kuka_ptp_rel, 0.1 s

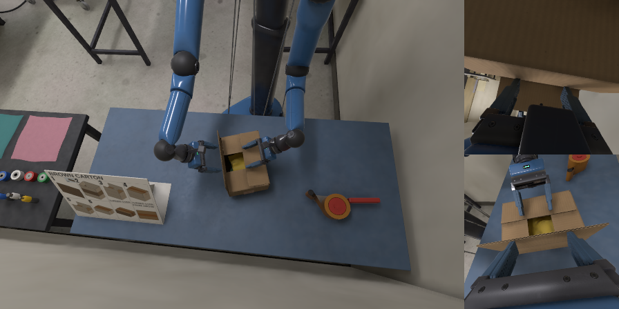R joints -16 48 37 42 -101 72, 573 81 197, -41 56 -72, 80 60 0, 94. L joints 22 -7 100 55 -79 102, 484 184 127, 50 -67 -55, 80 60 0, 81. Torso joints 767. Base. Camera 782 330 1067, -28 -21 -94, -47 88 -6

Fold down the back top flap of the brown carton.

L: PTP_REL {A1 0.00, A2 0.02, A3 -0.14, A4 0.02, A5 0.07, A6 -0.10}
